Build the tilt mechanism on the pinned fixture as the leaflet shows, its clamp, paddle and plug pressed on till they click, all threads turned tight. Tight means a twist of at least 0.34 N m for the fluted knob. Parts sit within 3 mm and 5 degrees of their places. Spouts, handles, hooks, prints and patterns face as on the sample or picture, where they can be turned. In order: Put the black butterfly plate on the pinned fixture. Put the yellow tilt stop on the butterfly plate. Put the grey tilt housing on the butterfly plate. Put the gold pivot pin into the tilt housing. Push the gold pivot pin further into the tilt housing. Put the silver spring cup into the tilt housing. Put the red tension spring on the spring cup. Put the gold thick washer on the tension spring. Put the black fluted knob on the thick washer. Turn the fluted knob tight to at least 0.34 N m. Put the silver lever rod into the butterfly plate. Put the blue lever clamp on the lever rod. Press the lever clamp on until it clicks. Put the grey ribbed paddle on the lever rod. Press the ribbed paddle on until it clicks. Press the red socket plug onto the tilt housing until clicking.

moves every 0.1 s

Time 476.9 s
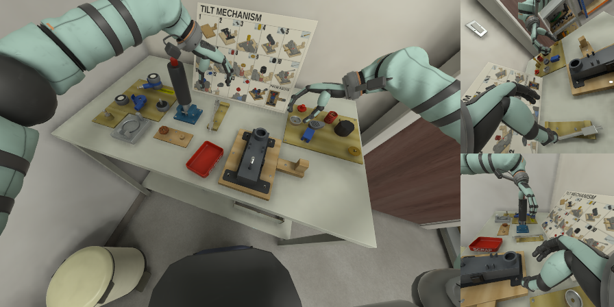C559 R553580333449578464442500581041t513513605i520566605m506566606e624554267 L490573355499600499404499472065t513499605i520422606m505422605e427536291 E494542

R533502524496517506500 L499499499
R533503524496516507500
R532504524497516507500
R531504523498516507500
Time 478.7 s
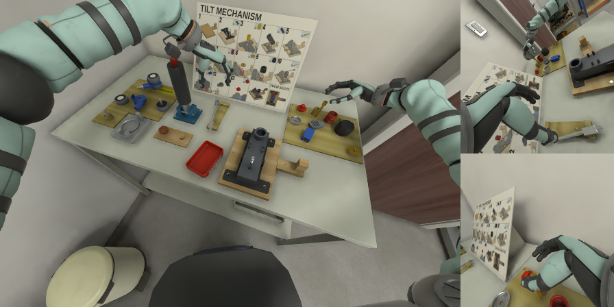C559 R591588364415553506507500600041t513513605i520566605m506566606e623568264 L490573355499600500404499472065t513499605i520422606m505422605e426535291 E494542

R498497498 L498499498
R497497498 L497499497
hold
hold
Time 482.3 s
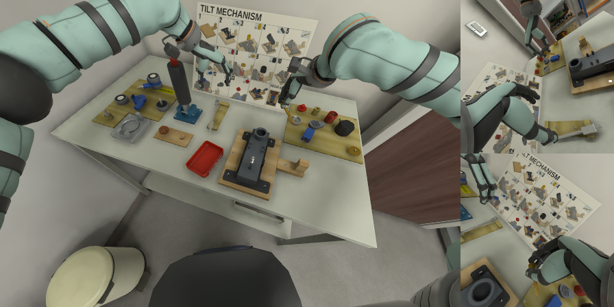C559 R538577339478597490513513598008t513528604i521549605m505549606e612543282 L490573355499600500404499472065t513499605i520422606m505422605e426535291 E494542

R455499479494500483500
R455501479494500483500
R455503480494501483500
R456506480494501483500
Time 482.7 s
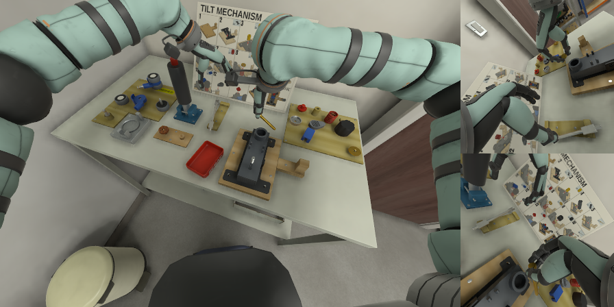C559 R519579330504598482518517597008t513528604i521549605m505549606e590535297 L490573355499600500404499472065t513499605i520422606m505422605e426535291 E494542

R456509480494500483500
R458513481494500484500
R459518482493501484500
R462523483493501484500e435505503
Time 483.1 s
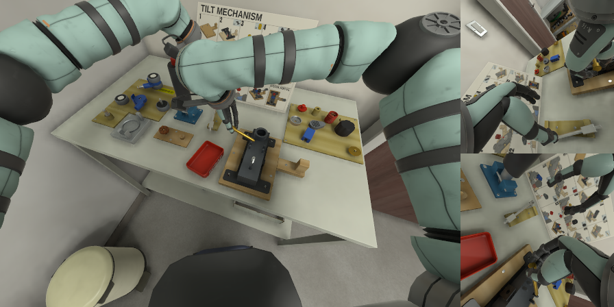C559 R502586322529591471524522595008t513528604i521549605m505549606e560528303 L490573355499600500404499472065t513499605i520422606m505422605e426535291 E494542

R467528485493500485500t500515495i498493497m500490495
R475532488494500486500
R484533492495500488500
R493526494496500491500
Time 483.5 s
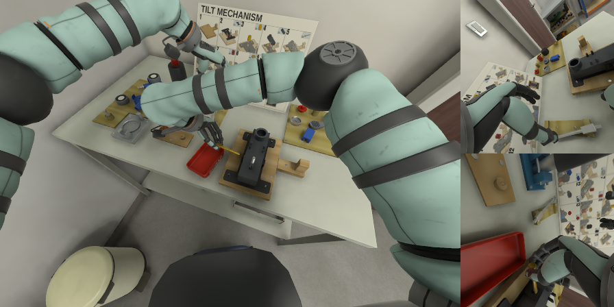C559 R493601317548580463530525592009t513528604i520548605m506549606e537534301 L490573355500600500404499472065t513499605i520422606m505422605e427535291 E494542

R501516496497500495500
R504507497499499498500
Rt499511497i499496499m499493497
R501498499500500500500
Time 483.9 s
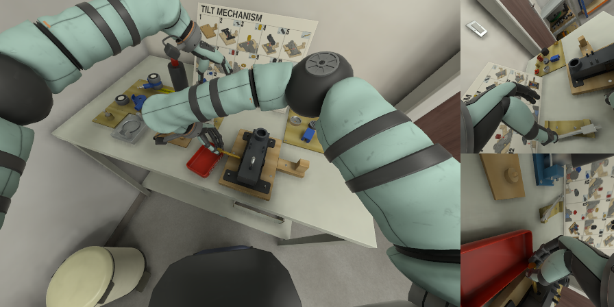C559 R493604317551578462530525592009t513527605i520549605m506549606e534537301 L490573355499600500404499472065t513499605i520422606m505422605e426535291 E494542

hold
hold
R502499499500499499500
R503499498499497498500
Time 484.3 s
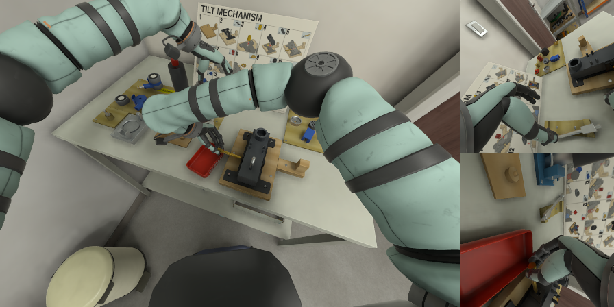C559 R494604317552577462529525592009t513527605i520549605m506549606e534538301 L490573355499600500404499472065t513499605i520422606m505422605e427535291 E494542

R502499498499496498500
R502499498499497498500
R502498498500498498500
R501498499500499499500
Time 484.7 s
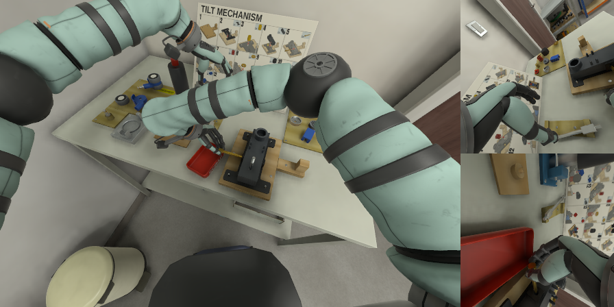C559 R494604317556575464526525593009t513527605i520549605m506549606e533538301 L490573355499600500404499472065t513499605i520422606m505422605e427535291 E494542

hold
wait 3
R501498499
R503499499
hold
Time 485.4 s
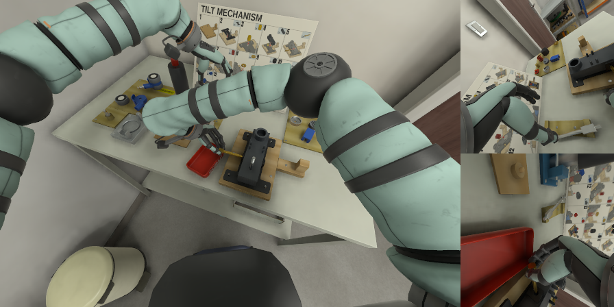C559 R495604317556575464526526593009t513527605i520549605m506549606e534538301 L490573355500600500404499472065t513499605i520422606m505422605e427535291 E494542

hold
Rt501512496m499492496e501506501
R501497498
R503497497
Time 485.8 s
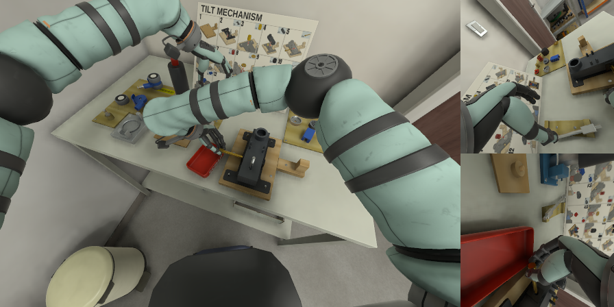C559 R495604316556575464526526593009t513527605i520549605m506549606e534538301 L490573355499600500404499472065t513499605i520422606m505422605e427535291 E494542

R504497497
R504498498
R505498498
R505498497
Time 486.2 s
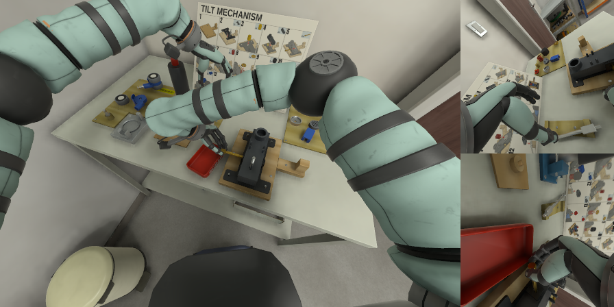C559 R497604316556575464526526593009t513527604i520549605m506549606e536537302 L490573355499600500404499472065t513499605i520422606m505422605e427535291 E494542

hold
hold
hold
R508498497
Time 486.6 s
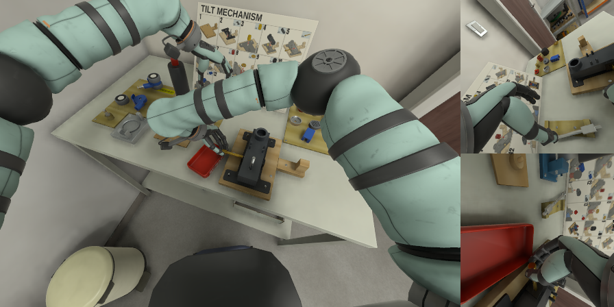C559 R498604315556575464526526593009t513527604i520549605m506549606e536537302 L490573355500600500404499472065t513499605i520422606m505422605e427535291 E494542

R516498494
R520499492
R521499492
R517498494500500500500t500513496m499491496e518503504
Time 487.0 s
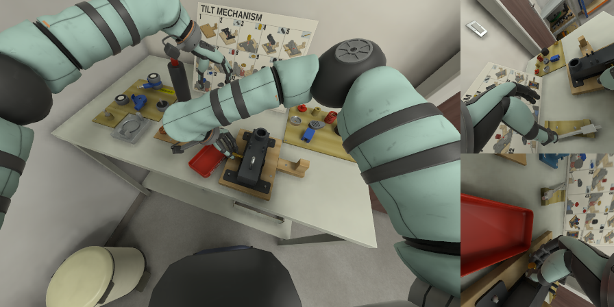C559 R506604312556575464526526593009t513527604i520549605m506549606e543534303 L490573355499600500404499472065t513499605i520422606m505422605e426535291 E494542

R511498496t500512496m499492496e512504503
R508498497t500513496m499491496
R506498497t500515495i499495498
R504498498t500516494i499494497m498490495
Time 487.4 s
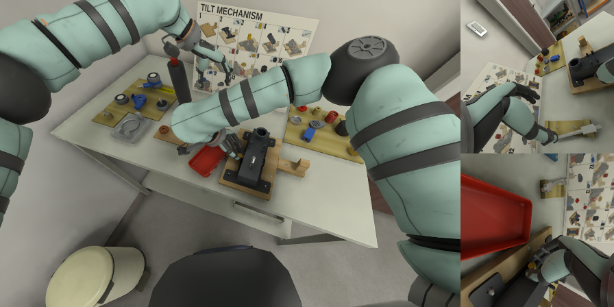C559 R509603311556575464526526593009t513527604i520549605m506549606e547534303 L490572355499600500404499472065t513499605i520422606m505422605e426535291 E494542

hold
Ri499494498
hold
Rt500512497i499496499m500492497
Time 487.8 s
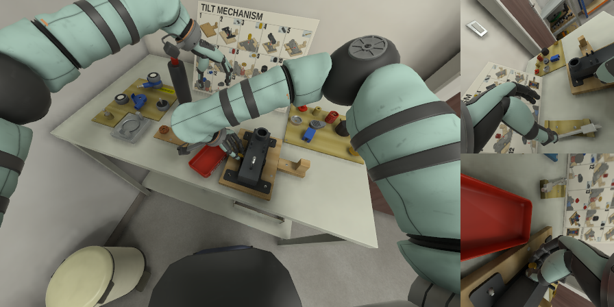C559 R509603311556575464526526593008t513528604i521549605m505549606e548534303 L490573355500600500404499472065t513499605i520422606m505422605e427535291 E494542

Rt500504499i499498499m500497499
Rt500499500i500501500m500501500
hold
Rt500499500i500502500m500502500
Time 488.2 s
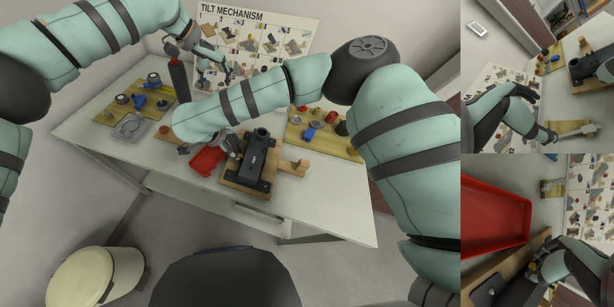C559 R509603311556575464526526593012t513525605i520550605m505550605e548534303 L490572355500600500404499472065t513499605i520422606m505422605e427535291 E494542

R502499499t500498500i500503500m500503500
Rt500496500i500505500m499508500
Rt499495499i500505500m500509500
Rt499498500m500509501
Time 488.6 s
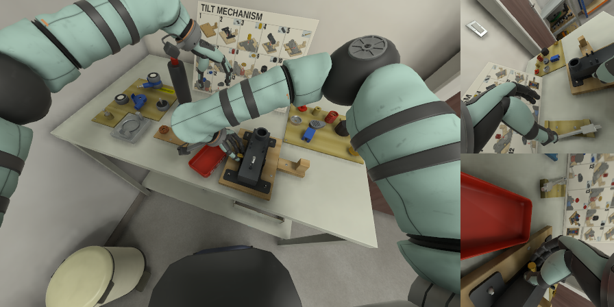C559 R509603311556575464526526593022t513521604i520555605m505557605e548534304 L490573355499600500404499472065t513499605i520422606m505422605e426535291 E494542

Ri500502500m501504500
Rm501500500
Rm500498500
R499499499
R495498501
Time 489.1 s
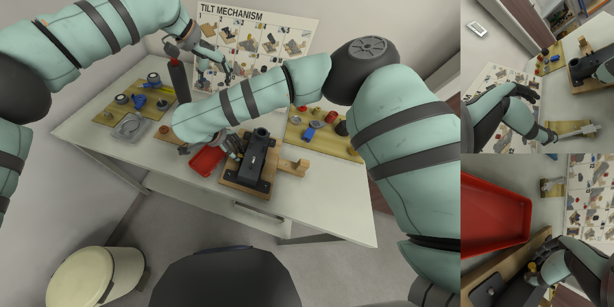C559 R509603311556575464526526593023t512521605i520556605m505558605e547534304 L490573355499600500404499472065t513499605i520422606m505422605e426535291 E494542

R491498503
R493500505
R497501508
R501501509
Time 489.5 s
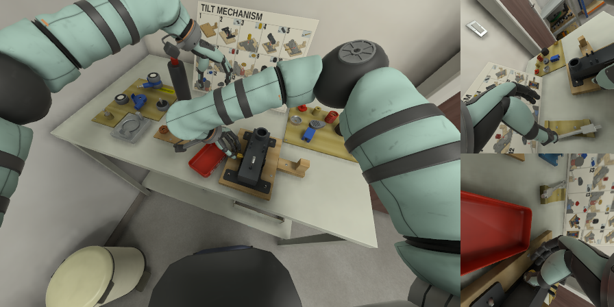C559 R506604314556575464526526593023t512521605i520556605m505557605e545535303 L490573355499600500404499472065t513499605i520422606m505422605e427535291 E494542

R505500507
R506499502
R506499498
hold
